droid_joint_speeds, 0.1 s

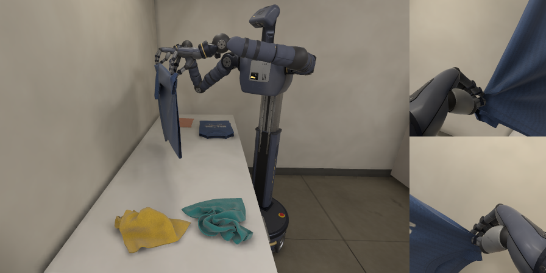R joints -6 50 67 130 43 -90 14, 354 -601 1372, 47 -33 -82, 67 -47 57, 0, tips 12 37 124, 22 52 126, 3 52 128, -12 47 122, -27 49 109. L joints 98 13 -84 65 100 -32 -28, 696 -112 1372, 47 -33 -82, -23 85 -47, 0, tips 17 -39 125, 22 -54 127, 2 -51 126, -13 -47 122, -28 -49 110. Torso joints 885. Base. Camera 1392 585 1487, -73 -57 -38, -61 79 0

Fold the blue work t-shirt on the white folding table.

[0.05, 0.08, -0.23, -0.01, -0.04, 0.06, 0.14, 1.00, 0.000, 0.000, 0.000, 0.000, 0.000, 0.000, 0.000, 0.000, 0.000, 0.000, 0.000, 0.000, 0.000, 0.000, 0.000, 0.04, 0.17, -0.07, 0.17, -0.15, 0.04, 0.22, 1.00, 0.000, 0.000, 0.000, 0.000, 0.000, 0.000, 0.000, 0.000, 0.000, 0.000, 0.000, 0.000, 0.000, 0.000, 0.000, 0.000, 0.000, 0.000, -0.14]
